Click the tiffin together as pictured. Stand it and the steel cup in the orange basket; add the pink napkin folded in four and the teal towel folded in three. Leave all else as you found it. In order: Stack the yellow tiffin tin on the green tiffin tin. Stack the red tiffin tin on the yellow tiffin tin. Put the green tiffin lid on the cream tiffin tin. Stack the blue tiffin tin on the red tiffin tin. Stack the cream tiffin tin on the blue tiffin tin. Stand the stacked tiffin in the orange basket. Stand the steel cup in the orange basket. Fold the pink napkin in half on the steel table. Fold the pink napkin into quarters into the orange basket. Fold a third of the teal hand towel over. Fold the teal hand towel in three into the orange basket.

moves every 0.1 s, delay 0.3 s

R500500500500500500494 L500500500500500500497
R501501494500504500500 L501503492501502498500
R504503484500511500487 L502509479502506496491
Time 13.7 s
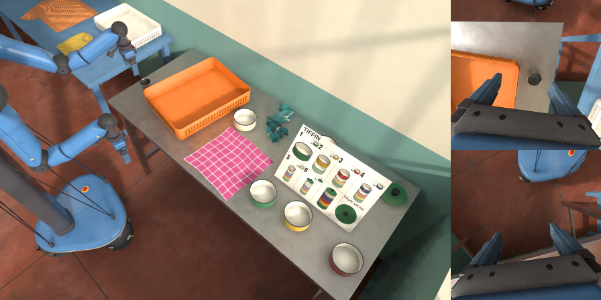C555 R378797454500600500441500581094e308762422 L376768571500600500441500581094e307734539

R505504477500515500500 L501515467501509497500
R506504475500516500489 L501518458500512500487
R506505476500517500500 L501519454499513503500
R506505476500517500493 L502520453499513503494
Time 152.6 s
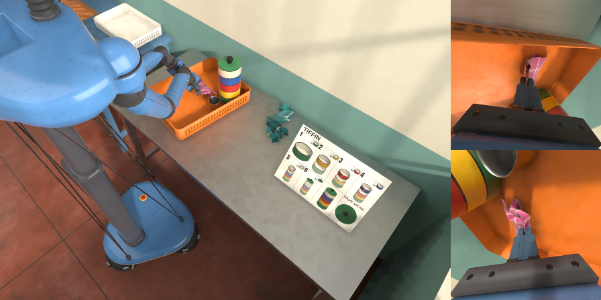C555 R459805573522585548431548446002e434735468 L444805592552585510569452554003e368743521

R482516485502500497500 L482515485
R484513487 L483513487501500499500
R486510489 L486510489
R491506493 L492506493
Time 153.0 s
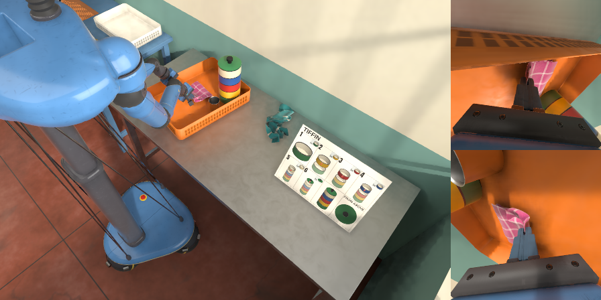C555 R449815565527581552435555449002e428741458 L434815584557581514565445552003e358748509

hold
hold
hold
hold
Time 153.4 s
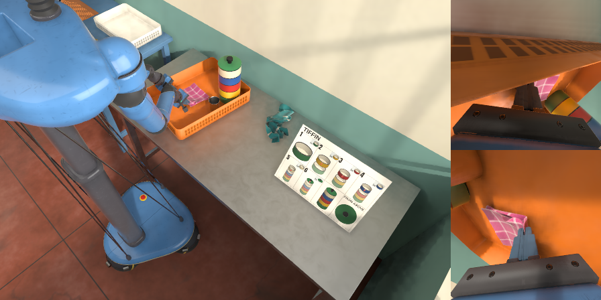C555 R444819561528580553435556449002e426742456 L429819580558580515565444551003e355749506

hold
L499500501
R500499501
hold
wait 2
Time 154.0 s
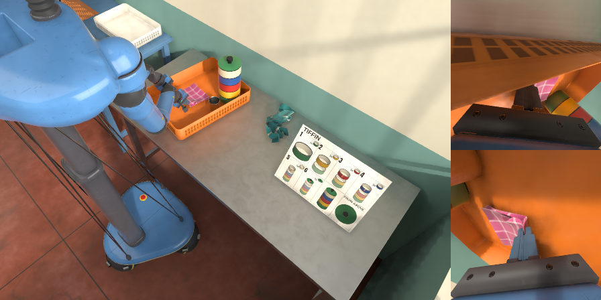C555 R444819561528581552435556449002e426742456 L428819580558580515565444551003e355749506

R500499499500500500524 L500499499500500500524
hold
L499499500
hold
hold
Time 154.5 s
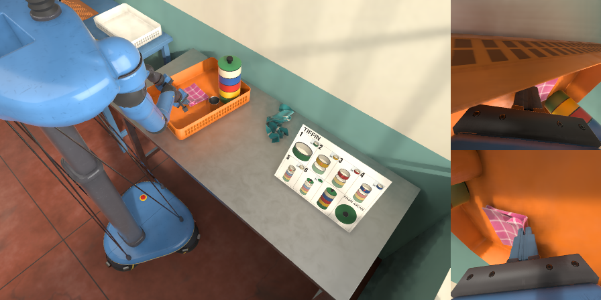C555 R444819561528581552435556449002e426742456 L428819580558580515565444551003e355749506

R499499499 L499498499
R497491495 L495491498
R495482490 L490482497
R494477489 L489477496
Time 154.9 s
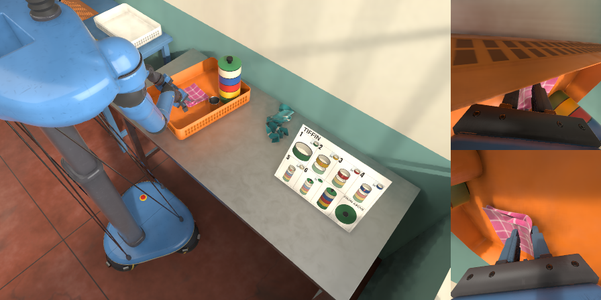C555 R444819561528581552435556449026e426742456 L428819580558580515565444551027e355749506

R495474490 L491473497
R498466493 L497465497
R502459493500501501503 L506459496499498501503
R510466479500509505500 L521468489495491503500
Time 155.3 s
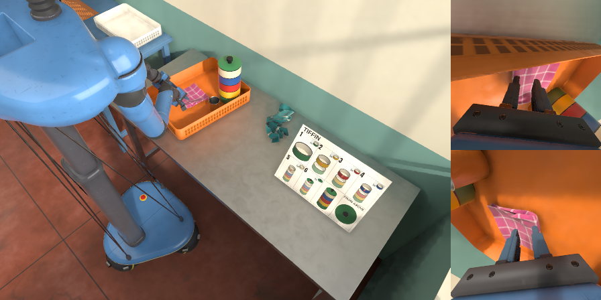C555 R442811557528581552435556449026e426745447 L424811579558580515565444551027e352750501

R517477463499518509505 L535480480491483505506
R520483454499521511500 L543486476490480506500
R521485452499522511503 L544488475490480506503
R520487452499522511500 L544490474489481505500
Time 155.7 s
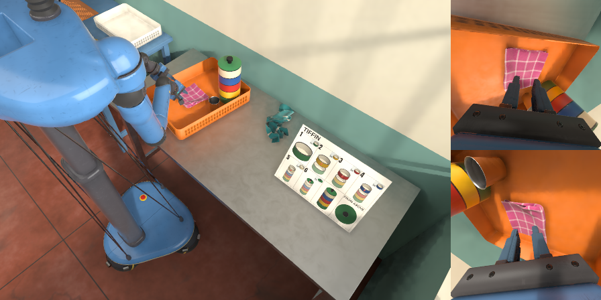C555 R444796549528582550428552455031e426748438 L430796575553583516561449560033e353750500

R520487453500521511503 L543489475488481503503
R519487454502521511500 L543489475488481501500
R519486454503521510500 L543489475488481501500
R520486453503521510500 L544489474488482500500
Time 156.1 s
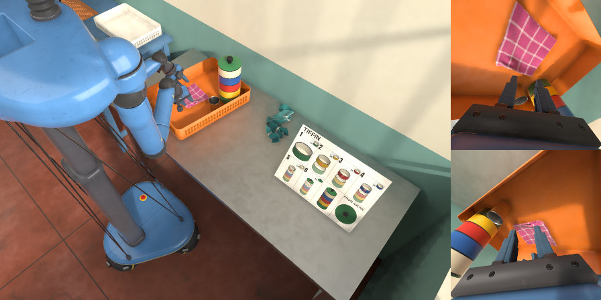C555 R452789531528587541411540478034e427750428 L447791565542589517546463581036e362748504

R520486452504521510500 L545488474488482499500
R520486453505521509500 L545488474488482498500
R520486454506520508503 L544488474489482497500
R520486455507520507500 L537490478490485498500
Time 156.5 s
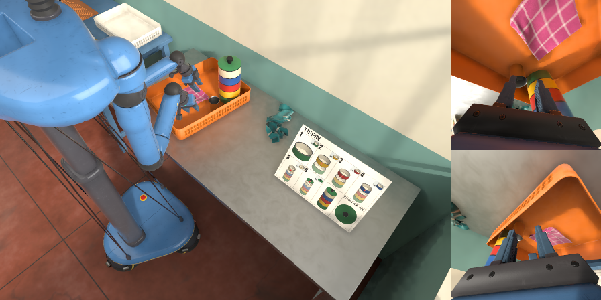C555 R461782508525590536403522512037e423750411 L469786553536593511517482597039e380742509

R520486456507520507500 L530491483492488498500
R517488462506517506500 L516495491496493498500
R513490469505513504500 L504498497
R507494483503508502500
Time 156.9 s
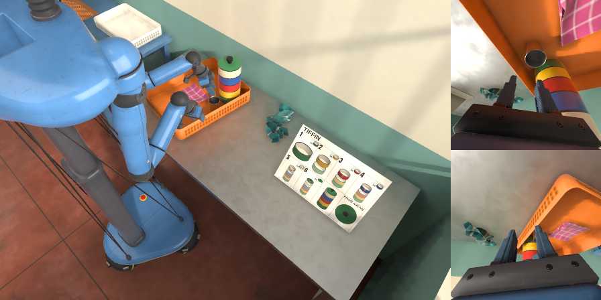C555 R470776487525589538410507543039e413748400 L487782542536593505492497600039e393736510

hold
hold
R501501500
hold
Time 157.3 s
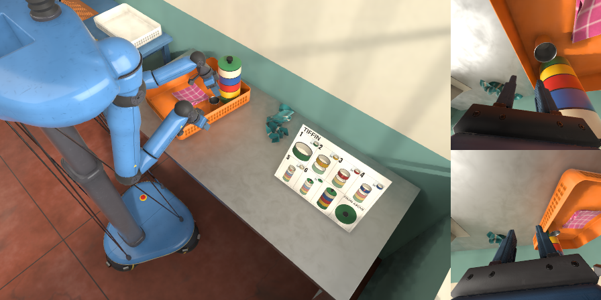C555 R474772476526588539418499557040e407746398 L490781541537593505488500599039e393735509

hold
B500498500
B501492500
B502483500
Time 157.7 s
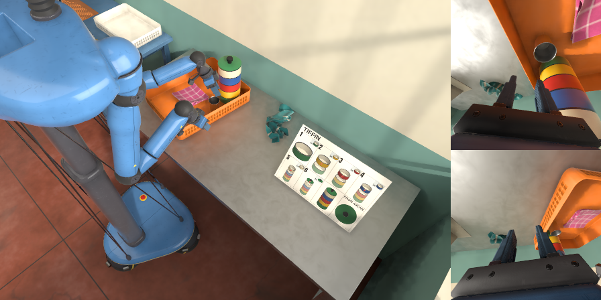C555 R475772476527588539418499557040e407746398 L490781541537593505488500599039e393735510

B503473500
B503465499
B504458499
B505452499
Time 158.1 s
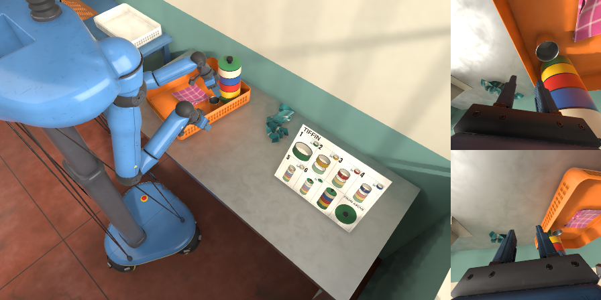C555 R476772475527588539418500557040e410746396 L491781539538592505488500599039e396735507

B506448500
B505446500
B505445499
B506444499
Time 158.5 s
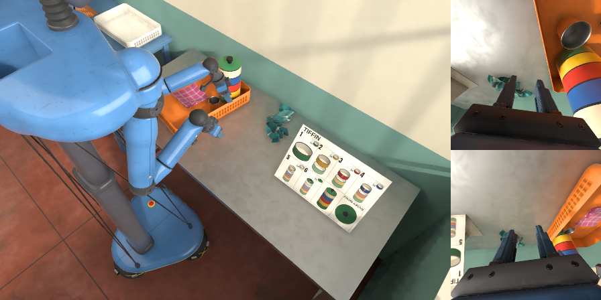C555 R494772461527588539418500557040e429746381 L510781525537593505488500599039e416735492

B506447499
B505450499
B504454499
B504460499
